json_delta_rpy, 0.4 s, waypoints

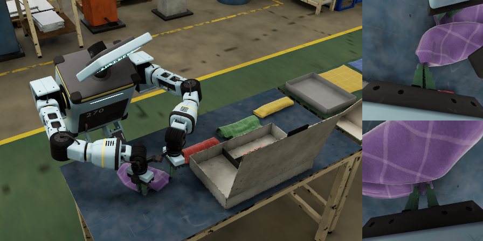R 581 -42 14, 0 0 -100, 92 40 0, 19. L 610 98 62, 0 -9 -100, -100 2 0, 3. Base. Camera 1649 -501 1272, -67 42 -61, 54 84 -1

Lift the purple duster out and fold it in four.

{"right": {"position": {"x": 0.0, "y": 0.0, "z": -2.0}, "rotation": {"roll": -0.1, "pitch": 0.1, "yaw": -0.1}, "grip": 0.13}, "left": {"position": {"x": 0.6, "y": 0.3, "z": -0.5}, "rotation": {"roll": 0.3, "pitch": 0.1, "yaw": 0.0}, "grip": 0.05}, "base": {"forward": 0.1, "left": 0.2, "turn_left": 0.0}}
